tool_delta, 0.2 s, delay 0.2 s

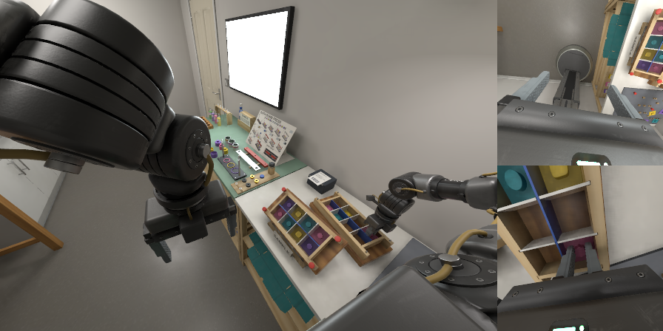R 526 667 394, 0 100 0, 94 0 33, 20. L -90 303 164, 0 100 0, 91 0 40, 110. Base. Camera 1588, 0 60 80, 100 0 0

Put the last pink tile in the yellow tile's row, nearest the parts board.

R500499511500500500480 L500500500 B500500500
